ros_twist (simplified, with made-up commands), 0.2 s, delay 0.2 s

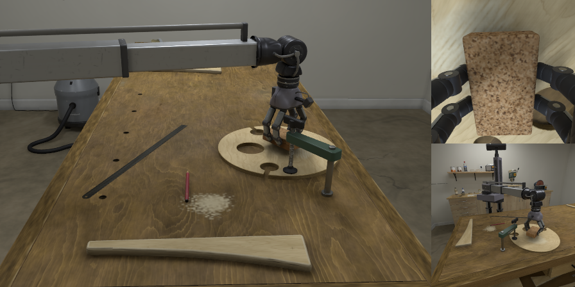R 630 889 53, 0 0 -100, -15 -99 0, 57, tips 18 -37 146, 18 36 146, -18 36 146, -18 -36 146. Camera 1294 -128 559, -62 67 -41, 73 68 1

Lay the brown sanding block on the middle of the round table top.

twist: {linear: {x: 0.000, y: 0.000, z: -0.001}, angular: {x: 0.00, y: 0.00, z: 0.00}}
gripper: {position: 0.042}
thumb: {thumb_x: 0.000, thumb_y: 0.000, thumb_z: 0.000}
index: {index_x: 0.000, index_y: 0.000, index_z: 0.000}
middle: {middle_x: 0.000, middle_y: 0.000, middle_z: 0.000}
ring: {ring_x: 0.000, ring_y: 0.000, ring_z: 0.000}
